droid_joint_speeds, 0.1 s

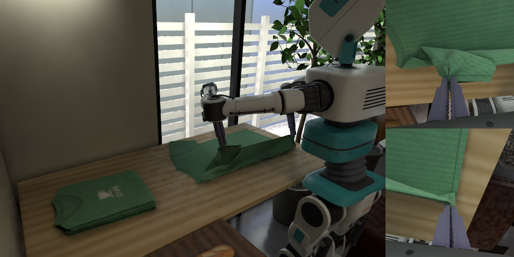R joints 99 32 -120 95 -69 77 46, 398 -181 90, -31 -5 -95, 14 -99 0, 2. L joints 74 57 -75 92 97 -109 44, 388 327 146, -39 -5 -92, 14 -99 0, 5. Torso joints 403. Base. Camera -527 1028 658, 81 -47 -36, -51 -86 0

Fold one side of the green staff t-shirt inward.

[0.14, 0.18, -0.04, 0.44, -0.18, -0.16, 0.28, 0.97, -0.04, 0.25, 0.08, 0.50, 0.14, 0.00, 0.27, 0.99, 0.000, 0.000, 0.000, 0.00]
